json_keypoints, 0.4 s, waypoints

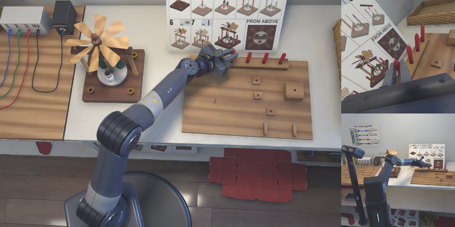R 454 -601 88, 28 -87 -41, -95 -31 1, 12. Base. Camera -93 -292 1156, 34 -3 -94, -27 -96 -7
{"arm": {"points": [420.2, -497.0, 137.3, 469.6, -596.1, 88.4, 438.8, -606.3, 88.6]}, "base": [0.0, 0.0, 0.000]}

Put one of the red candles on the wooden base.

{"arm": {"points": [406.7, -472.2, 174.0, 453.9, -572.1, 125.1, 427.7, -580.8, 125.3]}, "base": [0.1, 0.1, 0.000]}
